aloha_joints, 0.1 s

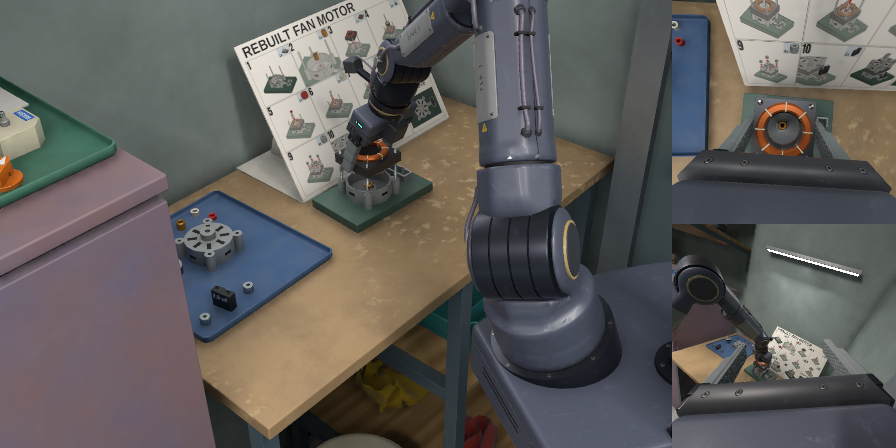R joints 11 -26 5 119 70 62 63, 349 -121 489, 55 83 -7, 78 -48 39, 110. L joints -35 45 -48 97 3 26 25, 568 249 99, 36 19 -91, 47 -88 0, 82. Torso joints 568. Base. Camera -668 588 857, 80 -18 -58, -25 -97 -5
[-0.613, 0.794, -0.844, 1.695, 0.059, 0.455, 0.432, 0.74, 0.187, -0.451, 0.083, 2.079, 1.229, 1.075, 1.095, 1.00, 0.568, 0.000, 0.000, 0.000]

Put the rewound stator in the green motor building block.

[-0.608, 0.801, -0.840, 1.699, 0.061, 0.441, 0.433, 0.67, 0.187, -0.452, 0.082, 2.080, 1.230, 1.075, 1.094, 1.00, 0.568, 0.000, 0.000, 0.000]
